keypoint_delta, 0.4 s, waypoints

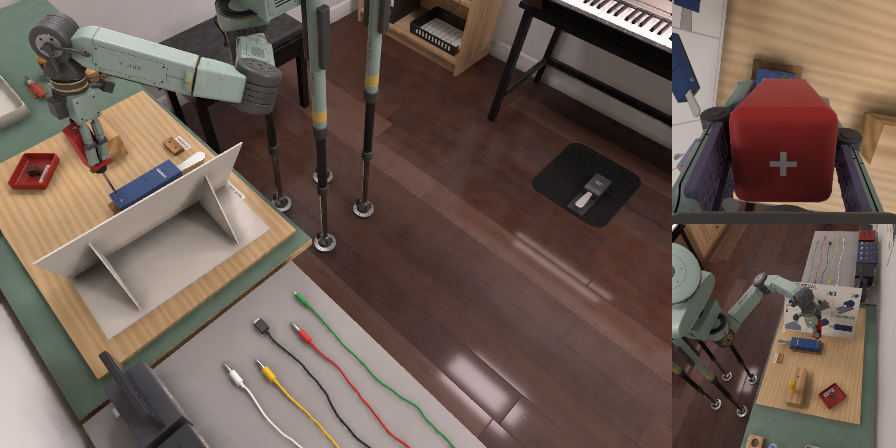R -536 726 708, -13 98 -17, -80 0 60, 42. Base. Camera 941, 0 82 57, 100 1 0

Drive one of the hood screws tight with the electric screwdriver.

R499507499494501506509501496 B500500500
